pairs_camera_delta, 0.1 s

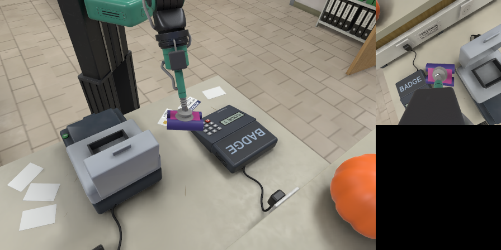R -2 -8 580, 16 92 36, -98 19 -6, 0. Camera 659, 3 -67 -74

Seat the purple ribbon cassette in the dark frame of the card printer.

position x=-43 y=-27 z=+1 rotation rx=-1.5 ry=-8.1 rz=-1.8
